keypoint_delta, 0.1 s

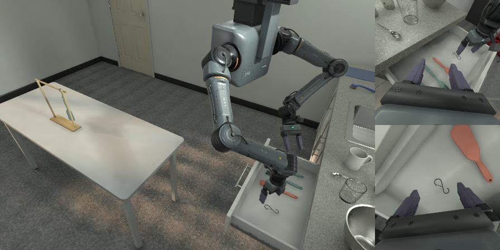R 416 962 651, 0 100 0, 90 0 44, 94. L 572 828 857, 6 57 -82, -100 0 -7, 60. Base. Camera 1050, 0 62 79, 100 -1 0

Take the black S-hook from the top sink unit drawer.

R500519500500501498500501499 L500500500500499500500500500 B500500500
